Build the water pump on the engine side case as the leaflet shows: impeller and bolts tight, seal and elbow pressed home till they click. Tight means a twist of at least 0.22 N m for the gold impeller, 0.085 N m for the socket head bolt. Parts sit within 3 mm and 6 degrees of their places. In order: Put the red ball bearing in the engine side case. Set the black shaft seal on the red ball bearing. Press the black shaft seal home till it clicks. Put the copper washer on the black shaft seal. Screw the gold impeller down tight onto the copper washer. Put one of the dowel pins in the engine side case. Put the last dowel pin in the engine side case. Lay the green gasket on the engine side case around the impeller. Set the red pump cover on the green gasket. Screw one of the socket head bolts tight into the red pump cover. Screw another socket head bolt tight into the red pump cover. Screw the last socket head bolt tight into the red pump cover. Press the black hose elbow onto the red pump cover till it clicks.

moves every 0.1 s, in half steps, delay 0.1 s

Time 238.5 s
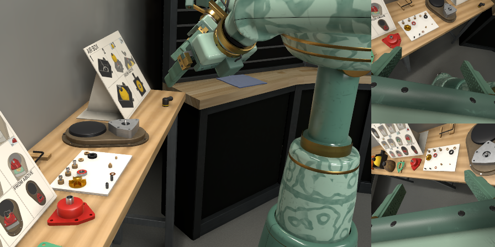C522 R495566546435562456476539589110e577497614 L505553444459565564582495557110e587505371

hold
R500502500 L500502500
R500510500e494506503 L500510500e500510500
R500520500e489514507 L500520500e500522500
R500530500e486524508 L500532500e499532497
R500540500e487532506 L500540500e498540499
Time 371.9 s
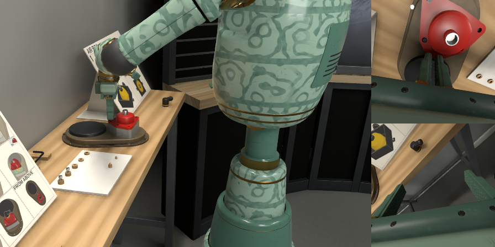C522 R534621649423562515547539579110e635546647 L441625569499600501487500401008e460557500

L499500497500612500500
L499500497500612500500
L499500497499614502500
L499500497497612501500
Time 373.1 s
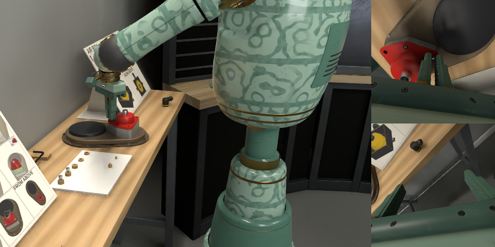C522 R534621649423562515547539579110e635546647 L441625570500600501447499585008e458555500

L495500497499614502500
L495500497499614502500
L494500499501612503500
L494500499501612503500
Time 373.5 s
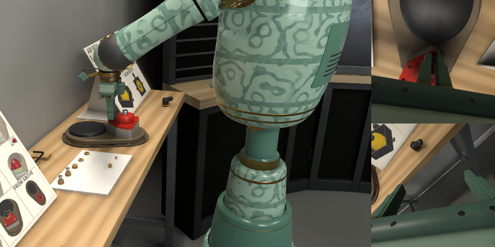C522 R534621649423562515547539579110e635546647 L441625569500600500526500597008e458555500

L494500499499612502500
L496500500499614502500
L496500500500614500500
L496500500502612501500
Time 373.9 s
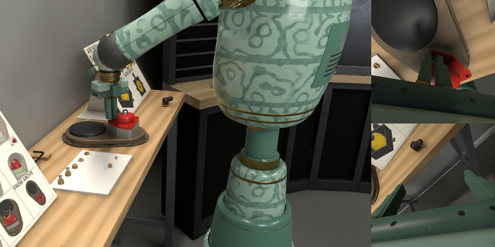C522 R534621649423562515547539579110e635546647 L441625569500600500588500547008e457554500

L496500500502604501510
L497498501499566502504
L499500502500518500500
L499498502502460501500
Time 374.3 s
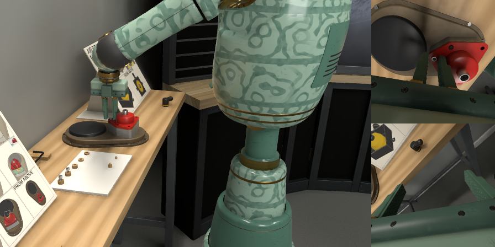C522 R534621649423562515547539579110e635546647 L441625569499600500599501490012e457554500

L500498500502412501500
L500500500500388500500
L500500500500386500500
L500500500500386500500e497498501
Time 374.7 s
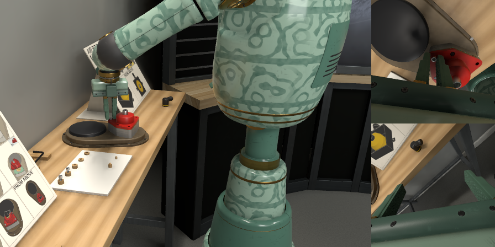C522 R534621649423562515547539579110e635546647 L441625569499600500587500549012e458554500

L500500500500386500500
L500500500500386500500
L500498500500386500500
L501498498500386500500
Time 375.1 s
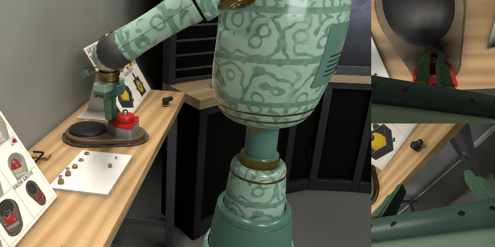C522 R534621649423562515547539579110e635546647 L440625569499600500523500597012e457554500

L501500498500386500500
L500500500500386500500
L500500500500388500500
L500500500500388500500
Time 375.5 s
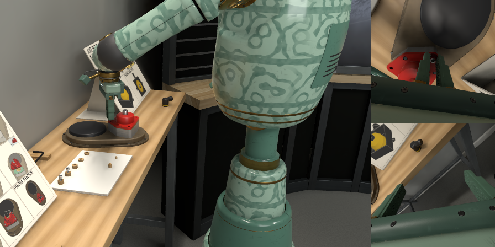C522 R534621649423562515547539579110e635546647 L440625569499600501444499583012e458555500

L501500498500386500500
L500498500500386500500
L500498500500388500500
L502498501500386500500
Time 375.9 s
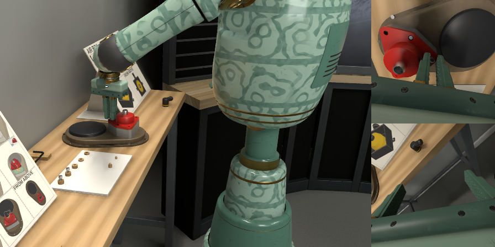C522 R534621649423562515547539579110e635546647 L440625569499600500401499516012e458556500

L500500500500386500500
L500500500500386500500
L500500500500386500500
L500500500502386501500
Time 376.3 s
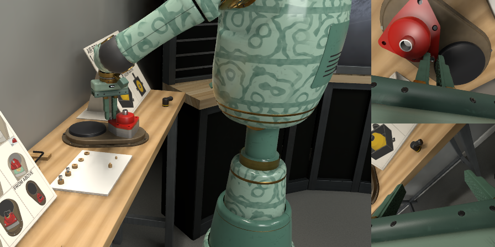C522 R534621649423562515547539579110e635546647 L441625569499600500422500438012e459556500

L500500500502386501500
L501500498500386500500
L500498500500386500500
L500498500500386500500
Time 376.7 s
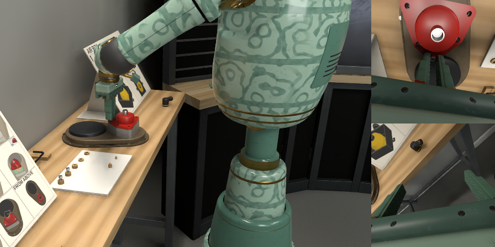C522 R534621649423562515547539579110e635546647 L441625569499600500493500400012e460557500

L500500500500386500500
L501500498500386500500
L501500498502394501500
L500500500502432501500
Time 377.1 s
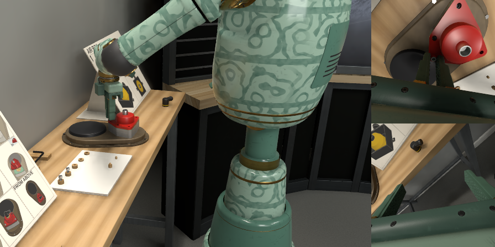C522 R534621649423562515547539579110e635546647 L441625569499600500568500427012e460558500

L500500500500474500500
hold
L500498500500500500488
hold
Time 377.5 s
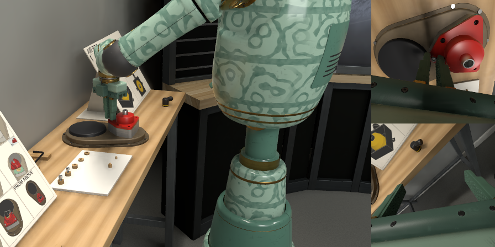C522 R534621649423562515547539579110e635546647 L440625569499600500582501442012e461559500

hold
hold
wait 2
L498498499502546501500
L498498499500592500500
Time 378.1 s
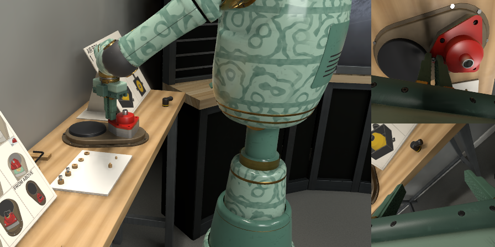C522 R534621649423562515547539579110e635546647 L441625569499600500575501434008e460559500

L498498499500614500500
L500498500500612500500
L500498500500614500500
L498498499499614502500
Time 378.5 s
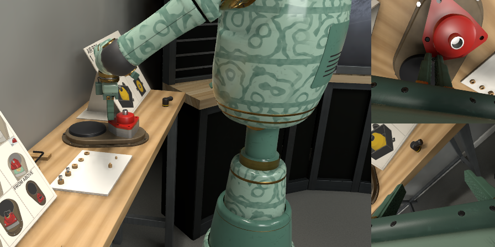C522 R534621649423562515547539579110e635546647 L441625569500600500502500400008e460558500

L499498497499614502500
L499498497500614500500
L499498497500614500500
L499498497499612502500
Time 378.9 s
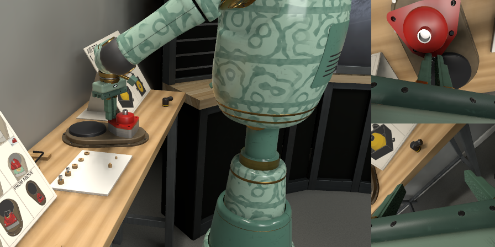C522 R534621649423562515547539579110e635546647 L441625570500600501428500431008e459557500

L499498497499612502500
L498498496497614501500
L498498496497614501500
L498498496499614502500
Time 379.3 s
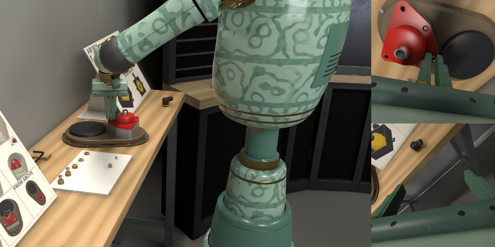C522 R534621649423562515547539579110e635546647 L441625570500600501400500506008e459556500

L498498496499614502500
L498498496499614502500
L496498495499614502500
L495498497499612502500
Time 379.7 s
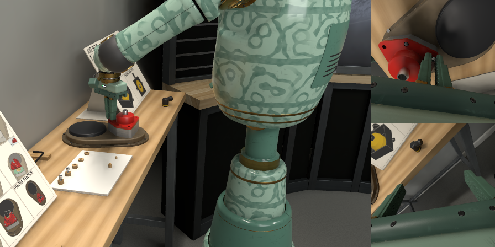C522 R534621649423562515547539579110e635546647 L441625570500600501437499578008e458556500

L495498497499612502500
L495498497499614502500
L495498497499614502500
L495498497499614502500
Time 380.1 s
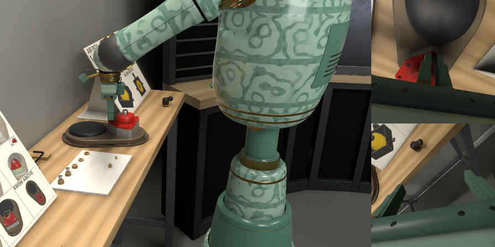C522 R534621649423562515547539579110e635546647 L441625569500600500514500599008e458555500

L494498499501612503500
L496498500501614503500
L496498500499612502500
L496498500500614500500
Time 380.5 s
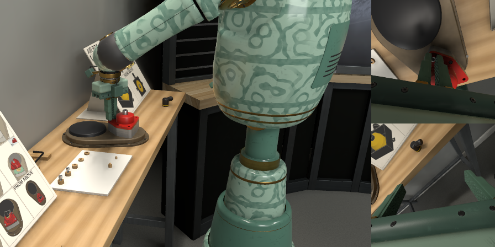C522 R534621649423562515547539579110e635546647 L441625569500600500582500557008e458554500

L496498500500614500500
L496498500502606501510
L497498501502568501504
L500500500500518500500
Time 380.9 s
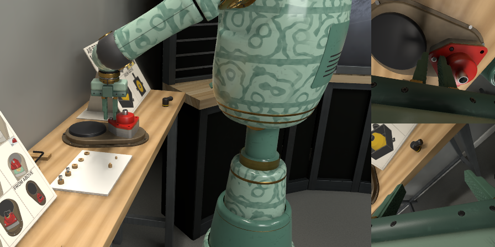C522 R534621649423562515547539579110e635546647 L440625569499600501600501491014e457554500

L502500501500458500500
L500500500500412500500
L500498500500390500500e497496501
L500500500500386500500
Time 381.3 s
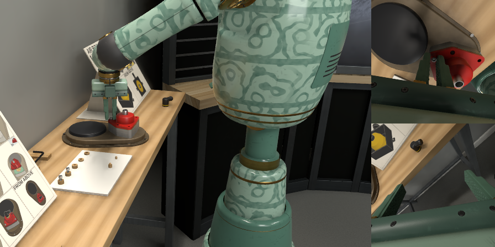C522 R534621649423562515547539579110e635546647 L441625569500600500592500540012e457554500

L500500500500386500500
L500500500499386502500
L500498500499386502500
L500498500500386500500
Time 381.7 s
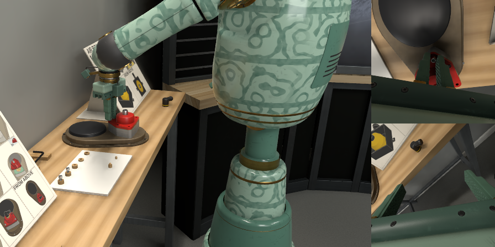C522 R534621649423562515547539579110e635546647 L440625569499600500532500595012e457554500

L500500500500386500500
L501500498500386500500
L501500498500386500500
L501500498500386500500
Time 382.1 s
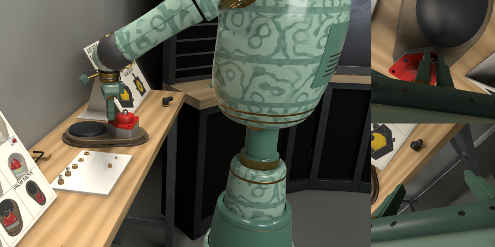C522 R534621649423562515547539579110e635546647 L440625569499600500452500588012e458555500

L500500500500386500500
L500498500500386500500
L500498500500386500500
L502500501502386501500
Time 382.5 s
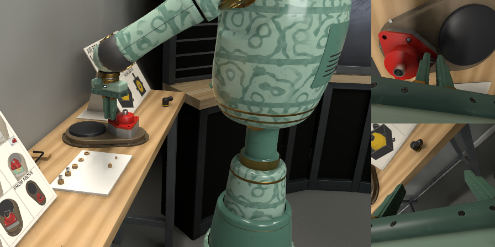C522 R534621649423562515547539579110e635546647 L440625569500600500403500524012e458555500

L500500500502388501500
L500498500500386500500
L500498500500386500500
L500500500500386500500
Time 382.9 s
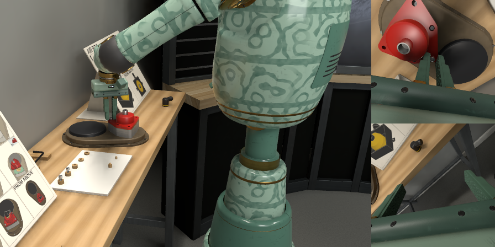C522 R534621649423562515547539579110e635546647 L441625569499600500417499445012e459556500

L500500500500388500500
L500500500500386500500
L501500498500386500500
L501500498500384500500
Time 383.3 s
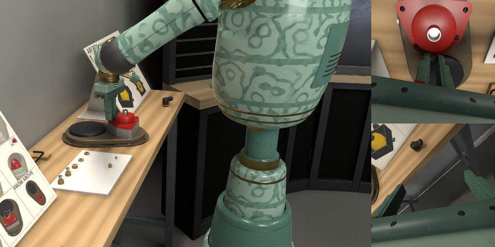C522 R534621649423562515547539579110e635546647 L441625569499600500484500401012e460557500

L500498500502386501500
L500498500502386501500
L501500498500386500500
L501500498500394500500
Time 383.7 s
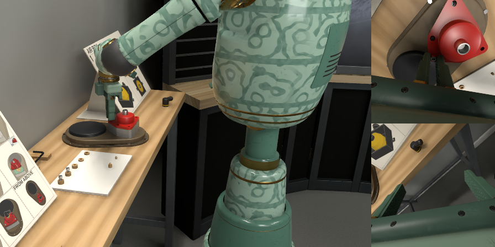C522 R534621649423562515547539579110e635546647 L441625569499600500562501422012e460558500

L500500500500432500500
hold
hold
L500498500502500501488
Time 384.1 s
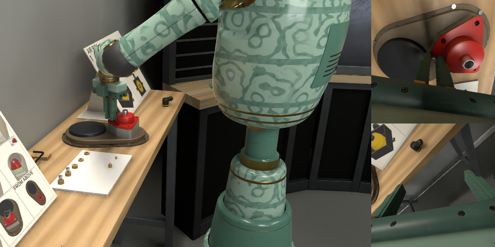C522 R534621649423562515547539579110e635546647 L440625569499600500583500444012e461559500

hold
L500500500500500500500
hold
hold
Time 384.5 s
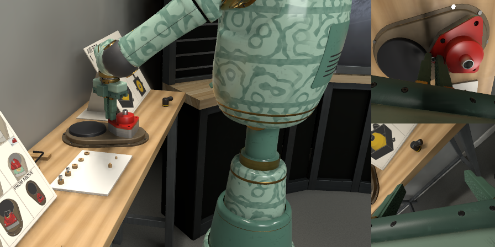C522 R534621649423562515547539579110e635546647 L441625569499600500583501444008e461559500

hold
L498498499500546500500
L498498499500592500500
L498498499500614500500
L500498500500614500500
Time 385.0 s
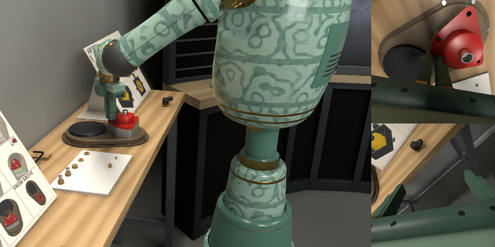C522 R534621649423562515547539579110e635546647 L441625569499600500553501415008e460558500

L500498500500614500500
L498498499500614500500
L498498499500614500500
L499498497499614502500
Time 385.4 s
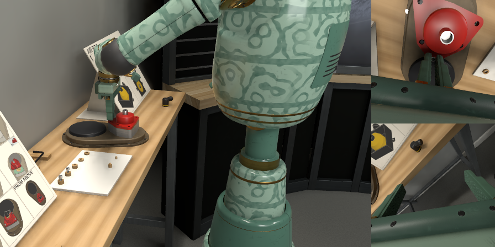C522 R534621649423562515547539579110e635546647 L441625569500600501472500404008e460557500

L499498497499614502500
L499498497500614500500
L499498497500612500500
L498498496499614502500
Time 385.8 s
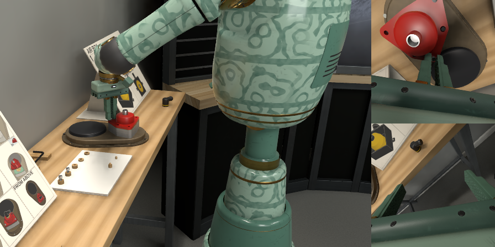C522 R534621649423562515547539579110e635546647 L441625570500600501411500455008e459557500

L498498496499614502500
L498498496499614502500
L498498496499614502500
L498498496499614502500
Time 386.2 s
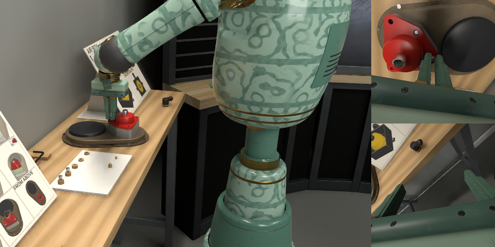C522 R534621649423562515547539579110e635546647 L441625570500600501406500535008e459556500

L498498496499614502500
L495498497499614502500
L495498497499614502500
L495498497499614502500
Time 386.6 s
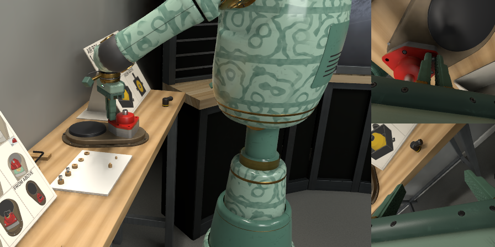C522 R534621649423562515547539579110e635546647 L441625570500600501462500593008e458555500

L495498497501616503500
L495498497501614503500
L496498500501614503500
L496498500499614502500
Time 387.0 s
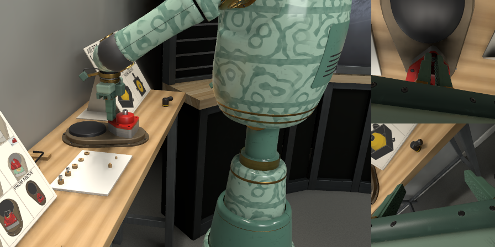C522 R534621649423562515547539579110e635546647 L441626569500600501543499590008e458555500

L496498500499614502500e495490501
L496498500499614502500
L496498500502614501500
L496498500502606501510
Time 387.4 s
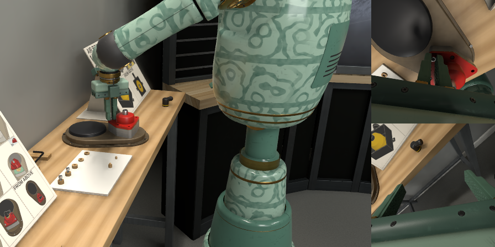C522 R534621649423562515547539579110e635546647 L441626569500600500596500529008e457553500

L496498500500568500504
L500500500500518500500
L500500500499458502500
L500500500500412500500
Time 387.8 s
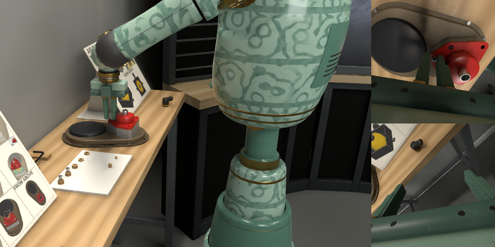C522 R534621649423562515547539579110e635546647 L440625569499600500600501494012e457553500

L500500500500390500500
L500500500500386500500
L500500500502384501500
L500500500502386501500
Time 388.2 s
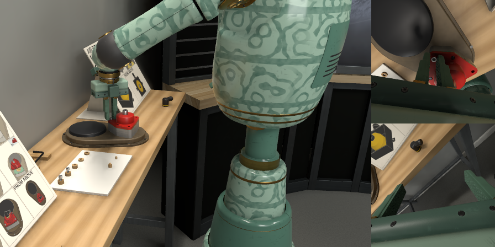C522 R534621649423562515547539579110e635546647 L441625569500600500575500566012e457554500

L500500500500386500500
L500500500500386500500
L500500500500386500500
L500498500500386500500
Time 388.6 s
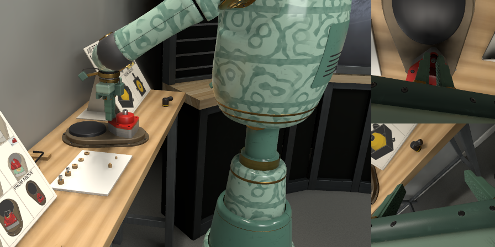C522 R534621649423562515547539579110e635546647 L440625569499600501502499600012e458555500

L500498500500386500500
L503498499500386500500
L503500499500386500500
L500500500500386500500
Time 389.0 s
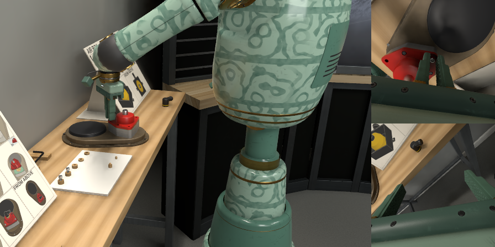C522 R534621649423562515547539579110e635546647 L441625569499600501427499569012e458555500

L500498500500386500500
L500498500500384500500
L500500500500386500500
L501500498500386500500
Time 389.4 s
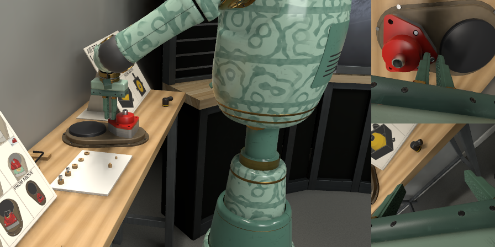C522 R534621649423562515547539579110e635546647 L440625569499600500400499493012e459556500

L501500498500386500500
L500500500501388498500
L500498500503386499500
L500498500502386501500
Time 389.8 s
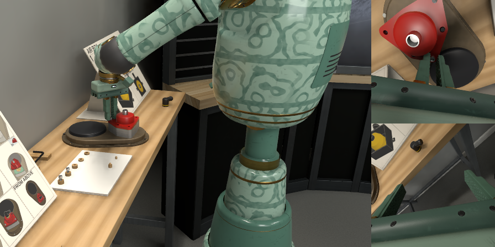C522 R534621649423562515547539579110e635546647 L440625569500600500437500422012e459557500

L500500500500386500500
L500500500500386500500
L501498498500384500500
L501498498500386500500
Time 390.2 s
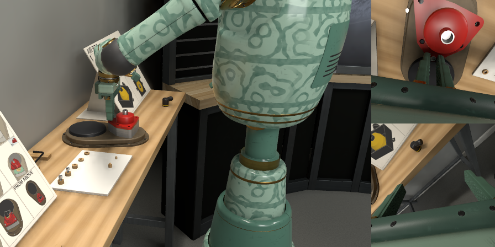C522 R534621649423562515547539579110e635546647 L440625569499600500516500401012e460558500

L500500500500388500500
L500500500500394500500
L500498500500432500500e498498499
hold
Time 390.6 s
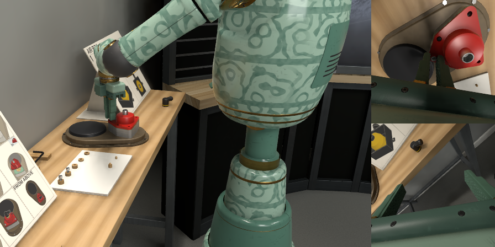C522 R534621649423562515547539579110e635546647 L440625569500600500580500440012e461559500

hold
L500500500500500500487
hold
hold
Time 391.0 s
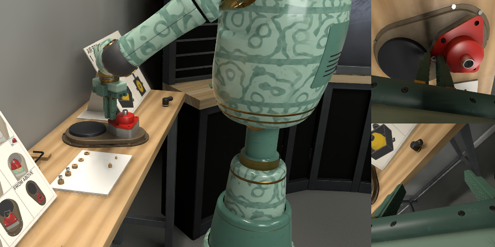C522 R534621649423562515547539579110e635546647 L441625569500600500583500444008e460558500

hold
hold
hold
L498500499502544501500
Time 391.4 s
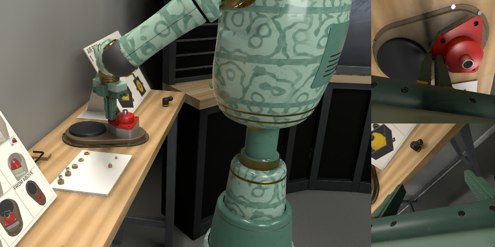C522 R534621649423562515547539579110e635546647 L441625569500600500583500444008e460558500

L498500499502588501500
L498500499500606500500
L498500499499606502500
L498500499499608502500
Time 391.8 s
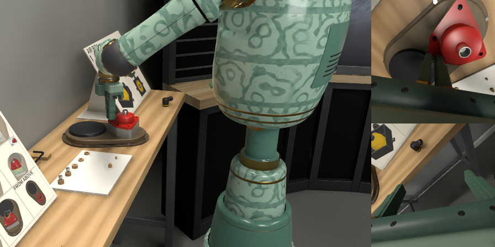C522 R534621649423562515547539579110e635546647 L441625569500600501537501407007e460558500

L498500499500608500500
L498500499500608500500
L498498499499604502500
L499498497499578502500
